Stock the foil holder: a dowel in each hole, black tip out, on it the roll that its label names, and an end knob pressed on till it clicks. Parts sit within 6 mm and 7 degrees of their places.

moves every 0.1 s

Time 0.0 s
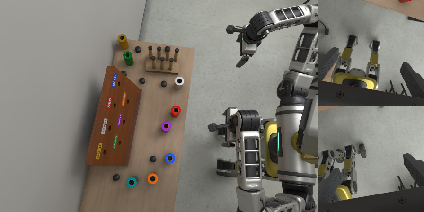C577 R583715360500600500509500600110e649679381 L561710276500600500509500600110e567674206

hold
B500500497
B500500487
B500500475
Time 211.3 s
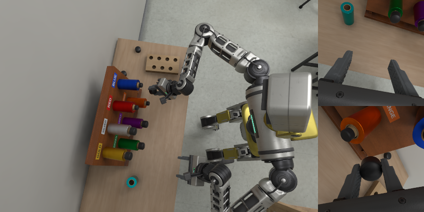C577 R487760331432572515438433541035e549727391 L517739239442581509511497599064e564741181

R501465461506497518500e475494473
R500464461506496518500e476493470
R499465461505496518500e477492466
R499466462505497517500e478491464
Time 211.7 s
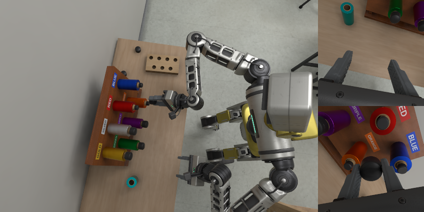C577 R487743312413546515460414530035e538723378 L517739239442581509511497599064e564741181

R500469465505497516500e482491467
R500476474504498512500
R500485484502499508500
R499494493
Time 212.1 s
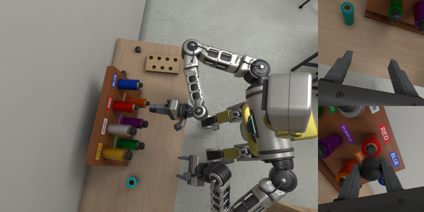C577 R487734302406531515473407525035e532720366 L517739239442581509511497599064e564741181

R499498498
R500500500500499500500
hold
hold
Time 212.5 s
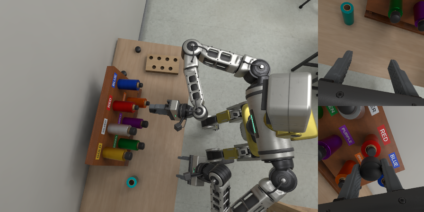C577 R487734302406531514473407525035e532720366 L517739239442581509511497599064e564741181

hold
hold
hold
R499500501
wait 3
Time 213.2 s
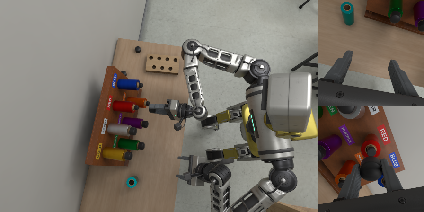C577 R487734302406531514473407525035e532720366 L517739239442581509511497599064e564741181

R493503501
R483505502
R474508504
R470509504
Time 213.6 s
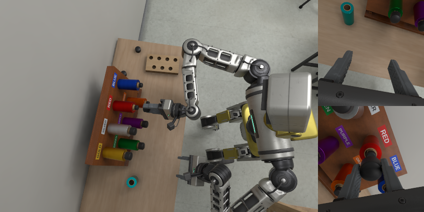C577 R478736303406531515473407525035e533721367 L517739239442581509511497599064e564741181

R474509503
R481506503
R487504502
R492503501e500498500
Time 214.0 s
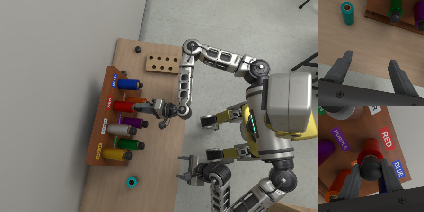C577 R471739305406531515473407525035e533723368 L517739239442581509511497599064e564741181

R496502501
hold
hold
hold
R500499500500500500510
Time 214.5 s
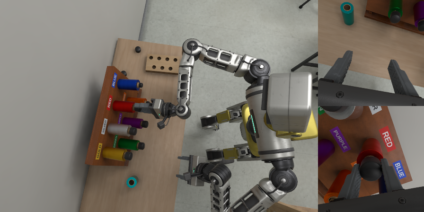C577 R470739305406531514473407525035e533722368 L517739239442581509511497599064e564741181

R500499500500500500509
hold
hold
R507498499
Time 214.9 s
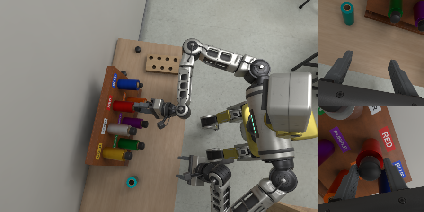C577 R470739305406531514473407525044e533722368 L517739239442581509511497599064e564741181

R521494497
R523493497
R512496498
hold
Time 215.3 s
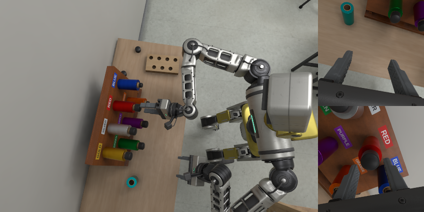C577 R477737304406531514473407525044e533722368 L517739239442581509511497599064e564741181

R500500500
R500500500500500500460
R500500500500500500460
R500500500500500500460
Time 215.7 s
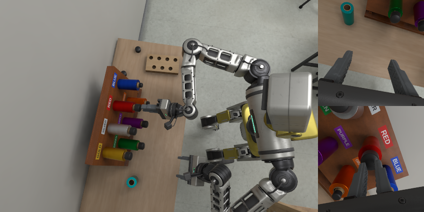C577 R477737304406531514473407525000e533722368 L517739239442581509511497599064e564741181

R500500500500500500486
R499500500
R493502501
R487505502
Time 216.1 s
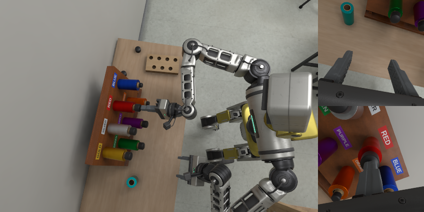C577 R475737304406531514473407525000e533722368 L517739239442581509511497599064e564741181

R484506503
R482506504
R482507506
R486507506
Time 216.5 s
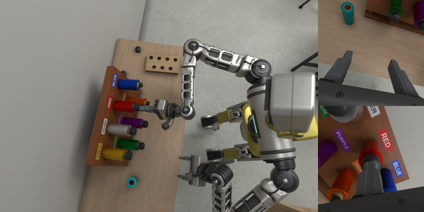C577 R474737303406530513474407525000e533722368 L518738239441580509511497599064e564741181

R501503504e500496500
R515498502
R516495499
hold
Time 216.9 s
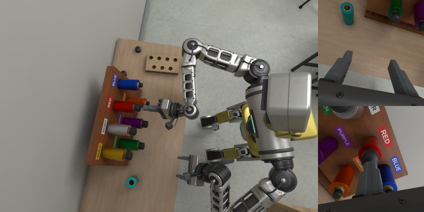C577 R479736304406531514473407525000e533721368 L517739239442581509511497599064e564741181

hold
hold
R504502504499501499540
R508504511497503499540
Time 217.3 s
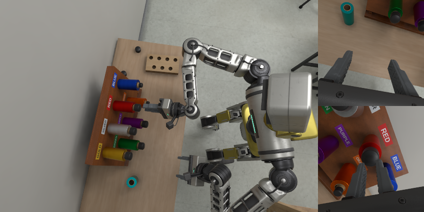C577 R480737305406532515473407527033e533721368 L517739239442581509511497599064e564741181

R511510525493506497540
R513516537489508495520
R513520546487509494500
R510522550486510494500e528507540
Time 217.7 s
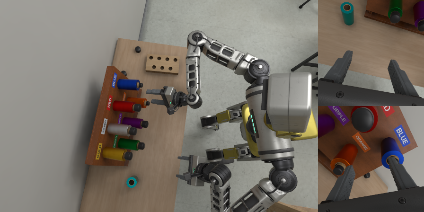C577 R484743319410540519471414542060e540725380 L517739239442581509511497599064e564741181

R503524551485511494500e531504538
R496525551485511494500
R490526550485511493500
R487526550486511493500
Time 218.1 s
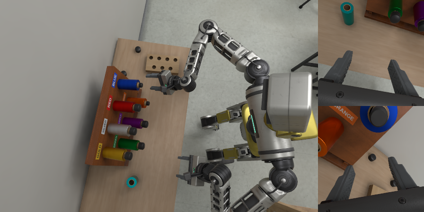C577 R483754341419553523472429565060e554727396 L517739239442581509511497599064e564741181

R486526549486511493500
R486526549486511494500
R486525549485511494500
R486525548485511494500
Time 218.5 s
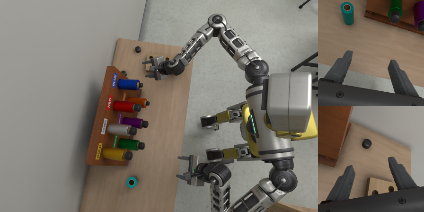C577 R476767366430568522480451585060e565727404 L517739239442581509511497599064e564741181

R486525548486511494500
R486525548486510494500
R486525548486510494500e503497502
R486525547486511494500
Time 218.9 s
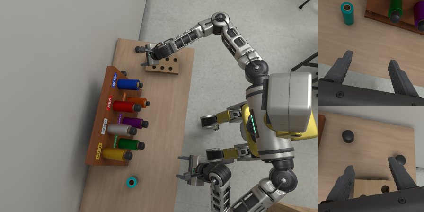C577 R470778387440578517491472595060e569726406 L517739239442581509511497599064e564741181

R486524547486511494500
R487525547486510493500
R487523545487510494500
R488521541488510495500
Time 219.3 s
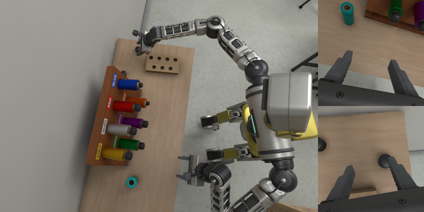C577 R464788407450586509504493600060e564729403 L517739239442581509511497599064e564741181

R491516531491507496500
R495511520494504497500
R498505509
R499501503
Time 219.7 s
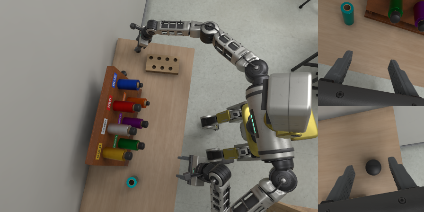C577 R461792414453588504509500600060e557732397 L517739239442581509511497599064e564741181

R500499501500501500500
R500499500
hold
hold
hold
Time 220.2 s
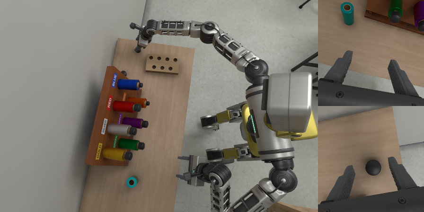C577 R461792414453588504510500599060e557732397 L517739239442581509511497599064e564741181

R500509500
R500519500
R499528499
R499531500
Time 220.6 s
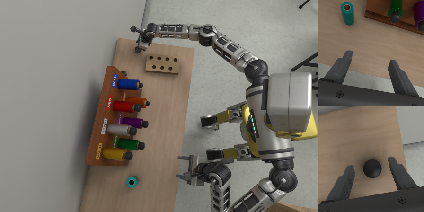C577 R461799414453588504510500599060e556735395 L517739239442581509511497599064e564741181

R500524500
R500514500
R500506500
hold
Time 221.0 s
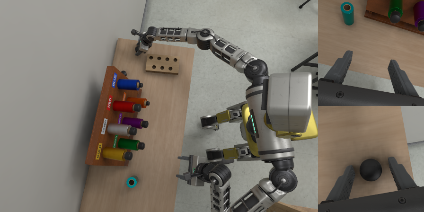C577 R461806414453588504510500599060e554739392 L517739239442581509511497599064e564741181

hold
R500499500500500500464
hold
hold
hold
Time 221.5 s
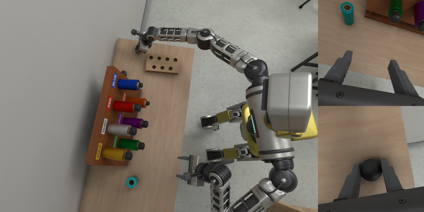C577 R461806414453588504510500599034e554739392 L517739239442581509511497599064e564741181

hold
hold
R501495499
R501489498501500501500
R503482491501500503500
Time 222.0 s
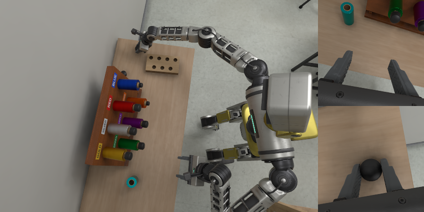C577 R461803413452588505510500599034e555738394 L517739239442581509511497599064e564741181

R505478482501500506500e523485522
R509479472502500510500
R512482464502500513500
R514484457501499515500
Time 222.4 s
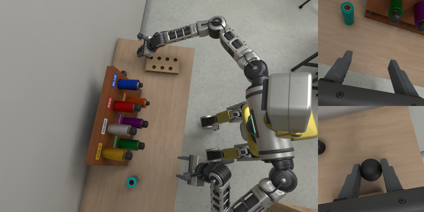C577 R466794400439579508511498599034e567732404 L517739239442581509511497599064e564741181

R515484453501499516500
R516484451502500516500
R516483451502500517500
R515482452502500517500
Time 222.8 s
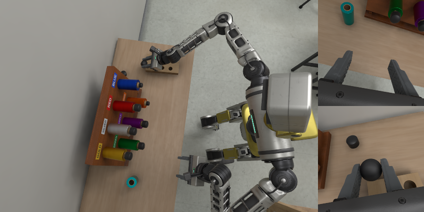C577 R473787379421561510511497599034e575730408 L517739239442581509511497599064e564741181

R515482453503500517500
R514481453503500518500
R515481452502500519500
R516481452502499518500e488519489
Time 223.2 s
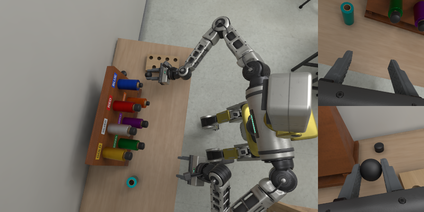C577 R480779359408538512511497599034e575736407 L517739239442581509511497599064e564741181

R516481453503499518500
R516481453503500518500
R517482453503500518500
R516482453503500518500
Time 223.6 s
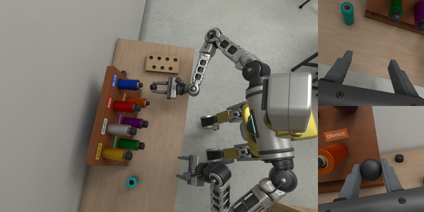C577 R488771338401512512512496599034e568748399 L517739239442581509511497599064e564741181

R515482452503500518500e481532467
R513483454503500516500e481528465
R510484457503500515500e483525465
R508489467502500511500
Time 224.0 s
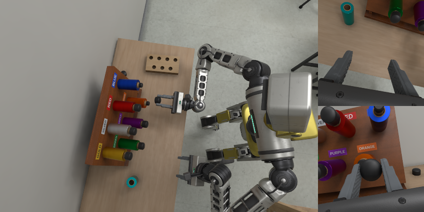C577 R493764319402488513513495599034e561761384 L517739239442581509511497599064e564741181

R505492479501500508500
R502496489
hold
hold
hold
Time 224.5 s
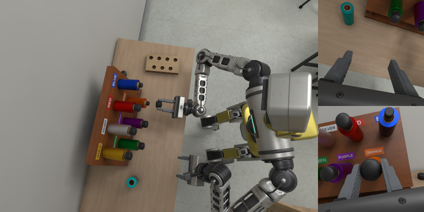C577 R494762315402483513514495599034e559764379 L517739239442581509511497599064e564741181

R490502502
R480505504500500499500
R476506504
R478506504500500499500
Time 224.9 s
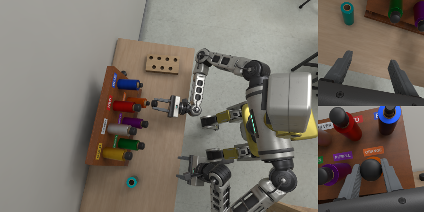C577 R487764316402484513514495599034e558764378 L517739239442581509511497599064e564741181

R483505503e495496499
R488504502e495496499
hold
R499501500
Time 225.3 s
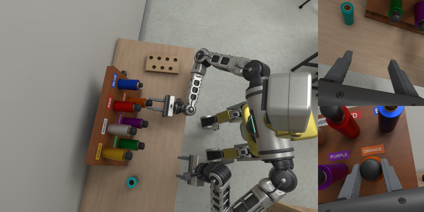C577 R482766317402484513514495599034e556762378 L517739239442581509511497599064e564741181

hold
hold
R500500500500500500510
hold
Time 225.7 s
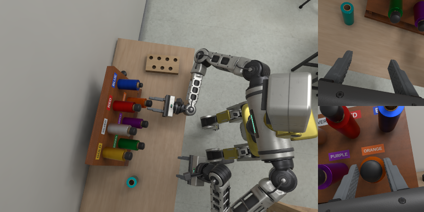C577 R482766317402484513514495599045e556762378 L517739239442581509511497599064e564741181

hold
hold
R502499499500500499500
R514498497499500494500
R525497497498501488500
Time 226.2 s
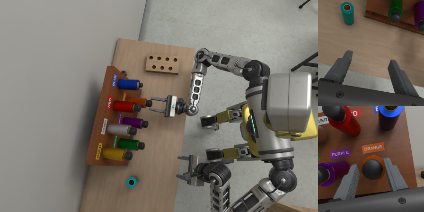C577 R486765316401491513513495599044e557763378 L517739239442581509511497599064e564741181

R519498498498501485500
R506500500498501484500
R499501501498501485500
R498500500498501485460e492493498
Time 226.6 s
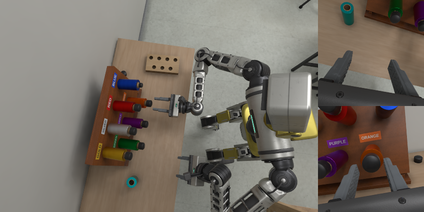C577 R489765316402514514514495599044e557762379 L517739239442581509511497599064e564741181

R498500500498501485460
R499500500498501486467
R500500500498500491500
R499500499
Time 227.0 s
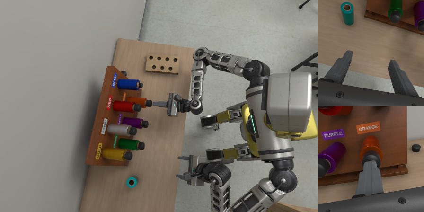C577 R489765316406531514513495599000e554760378 L517739239442581509511497599064e564741181

R495502501
R491503501
R489504502
R488504502
